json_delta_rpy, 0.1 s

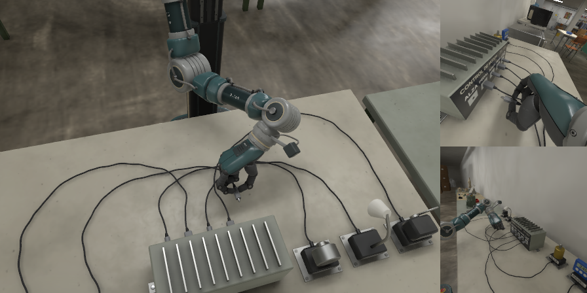R 600 -164 66, 39 -13 -91, -12 -99 8, 3, tips 18 33 107, 19 57 109, 7 45 63, -10 43 56, -22 42 51. Base. Camera 896 -362 807, -49 24 -84, 35 93 6

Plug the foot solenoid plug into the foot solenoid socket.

{"arm": {"position": {"x": 12.0, "y": 1.9, "z": -5.2}, "grip": 0.00}}
